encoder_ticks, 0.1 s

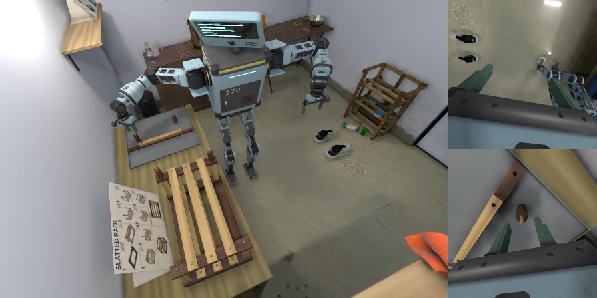R joints 113 140 -106 84 85 -79 -20, -48 -750 114, 0 0 -100, -56 -83 0, 46. L joints 116 101 -117 134 -103 80 -145, 261 435 135, 0 0 -100, 0 -100 0, 110. Torso joints 484. Base. Camera 1133 -357 1084, -63 12 -77, 30 95 -9
3337,3637,844,3009,3014,1152,1820,46,3367,3198,721,3576,878,2954,395,110,484,0,0,2048

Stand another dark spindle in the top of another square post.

3360,3632,801,2994,3002,1183,1821,46,3367,3198,721,3576,878,2954,396,110,483,0,0,2048
